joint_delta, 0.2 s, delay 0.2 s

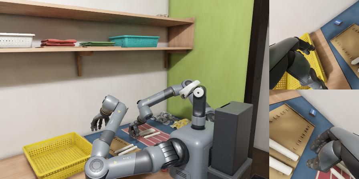R joints 124 53 -110 105 -95 58 -97, 535 -19 69, 0 0 -100, 100 -5 0, 25, tips 16 26 124, 25 68 125, 6 67 125, -14 68 121. L joints 45 76 -11 130 74 -98 53, 514 248 201, 0 0 -100, -100 0 0, 96, tips 17 13 122, 29 -106 123, 6 -107 125, -18 -107 121. Torso joints 463. Base. Camera -389 834 663, 72 -67 -20, -69 -73 -2

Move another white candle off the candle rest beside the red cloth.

R493385541422519527527501t500500500i500500500r500500500 L499500501500501500500500
